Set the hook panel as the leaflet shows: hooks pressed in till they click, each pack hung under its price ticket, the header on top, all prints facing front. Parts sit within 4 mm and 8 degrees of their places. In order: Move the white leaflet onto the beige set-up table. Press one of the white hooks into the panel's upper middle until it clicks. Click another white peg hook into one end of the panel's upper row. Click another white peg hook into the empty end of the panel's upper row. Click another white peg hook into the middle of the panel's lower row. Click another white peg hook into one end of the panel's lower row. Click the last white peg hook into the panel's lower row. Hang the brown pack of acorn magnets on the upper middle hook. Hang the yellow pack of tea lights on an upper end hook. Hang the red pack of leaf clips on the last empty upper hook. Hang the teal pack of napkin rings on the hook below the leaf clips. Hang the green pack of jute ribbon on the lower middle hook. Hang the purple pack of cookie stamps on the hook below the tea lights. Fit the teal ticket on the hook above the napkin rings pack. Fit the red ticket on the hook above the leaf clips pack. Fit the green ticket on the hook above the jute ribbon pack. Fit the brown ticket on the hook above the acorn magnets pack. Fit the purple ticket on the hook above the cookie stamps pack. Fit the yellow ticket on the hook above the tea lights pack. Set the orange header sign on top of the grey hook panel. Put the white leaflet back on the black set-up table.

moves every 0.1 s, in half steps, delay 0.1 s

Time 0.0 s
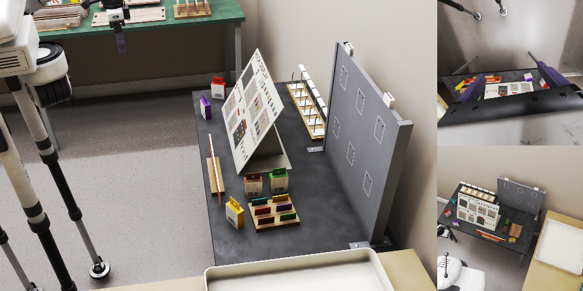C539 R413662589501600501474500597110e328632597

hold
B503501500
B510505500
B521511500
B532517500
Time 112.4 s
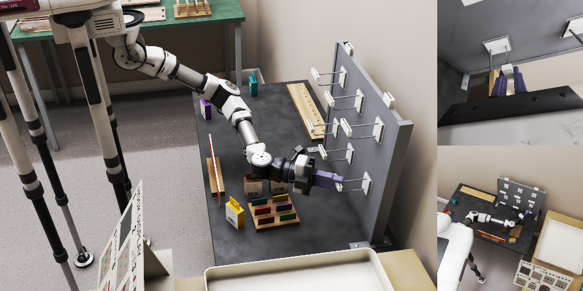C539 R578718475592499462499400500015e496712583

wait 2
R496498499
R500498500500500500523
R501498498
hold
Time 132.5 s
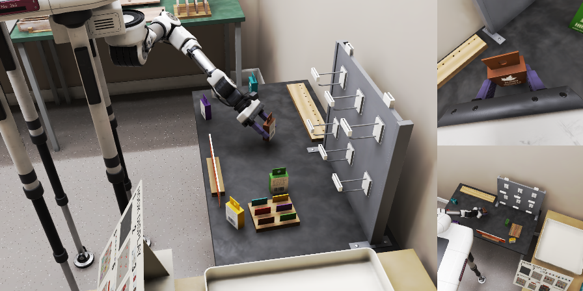C539 R540747577571561466456501410056e444679662

R525440424500482500500
R527436418500480500500
R528434417500478500500e592534451
R527434418501478498500
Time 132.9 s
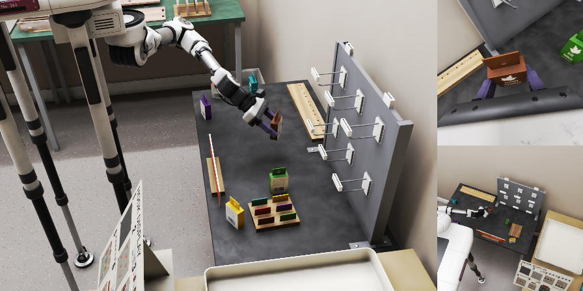C539 R545734561575562475468501405056e460685655

R525436418501480498500
R526436416501480498500
R528436417500480500500
R528434417500480500500
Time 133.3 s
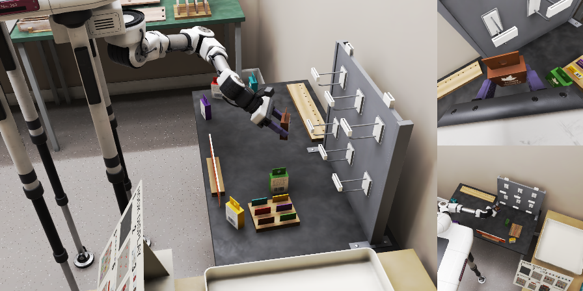C539 R551721544578561486482501402056e481687639

R527434418500480500500
R525434418501480498500
R525436418501480498500
R525434418501480498500
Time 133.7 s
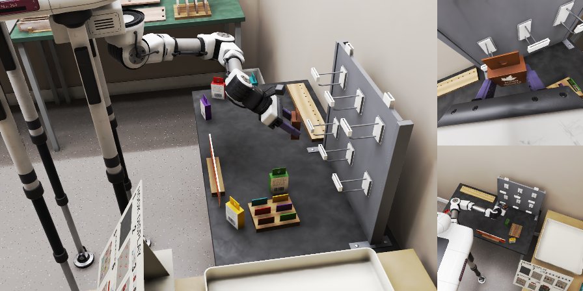C539 R556708528579561497496501400056e499683618

R527436420500480500500
R527440425498480499500
R537454441499484497500
R545470460501490498500
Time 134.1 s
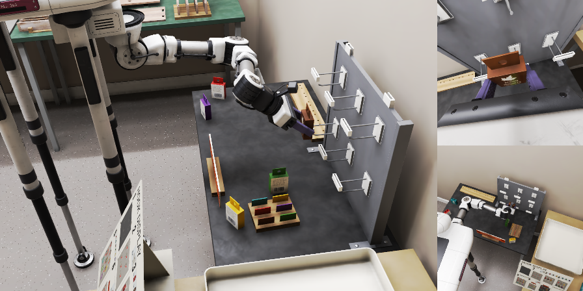C539 R562696513578562507509500400056e508677597

R544488481
R534498494
R521502501498500499500
hold
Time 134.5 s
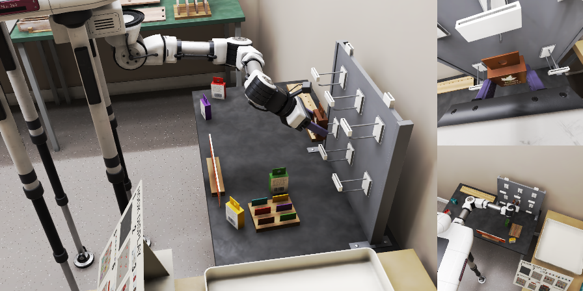C539 R569695510578561509511500401056e510675593

hold
hold
hold
R508500501
R518500502502498501500
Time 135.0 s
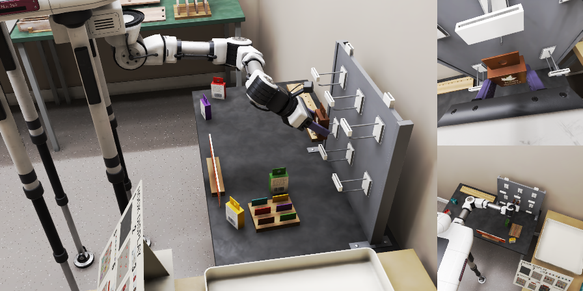C539 R570695510578561509512500401056e510675593

R528500503
R533500503
R531500502
R528502503
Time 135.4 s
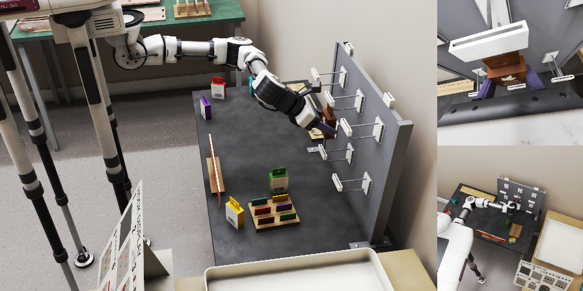C539 R576695511578562510513501401056e510674592

R527504503
R527504503
R528502503
R528500505
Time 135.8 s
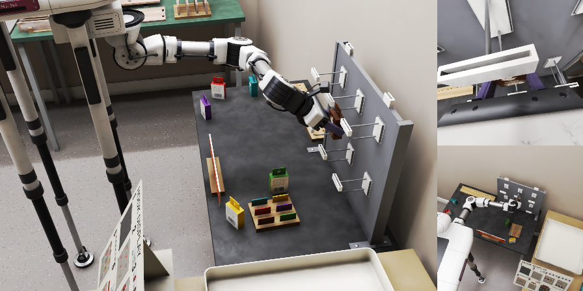C539 R581695512578562510512501401056e510674591

R522502503
R516502501
hold
R504500501
